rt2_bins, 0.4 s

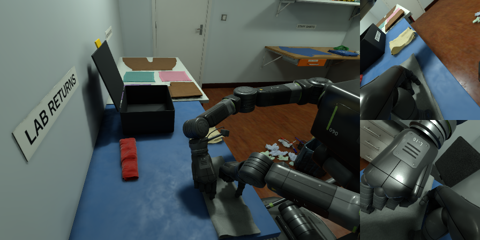R 602 9 20, -12 -1 -99, 1 100 -1, 39, tips 15 9 125, 15 84 126, 6 43 74, -10 40 66, -21 39 60. L 508 13 20, -2 1 -100, 1 100 1, 39, tips 15 -9 125, 15 -84 126, 6 -44 75, -10 -40 66, -21 -39 60. Base. Camera 812 411 577, -19 -82 -53, -98 19 5

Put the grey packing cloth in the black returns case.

0 127 128 123 128 128 128 150 128 128 128 128 128 128 128 128 128 128 128 128 128 128 128 128 128 123 128 128 128 150 128 128 128 128 128 128 128 128 128 128 128 128 128 128 128 128 128 128
